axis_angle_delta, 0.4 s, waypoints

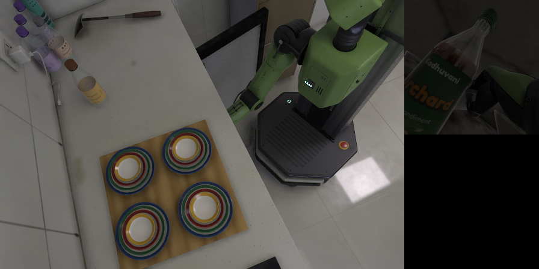R 705 -221 94, 77 -3 -64, 64 -3 77, 7, tips 9 30 124, 24 50 125, 6 54 126, -10 43 56. Base. Camera 714 230 1254, -19 -38 -90, -75 65 -11

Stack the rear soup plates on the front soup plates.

position: 0.6 -0.1 4.9; rotation: -0.15 0.81 -0.56 0.8; gripper: 0.0; thumb: 1.1 2.3 -0.7; index: -0.2 -0.7 -0.3; middle: -0.1 -1.2 -0.7; ring: 0.0 0.0 0.0
base: 0.0 0.0 0.0
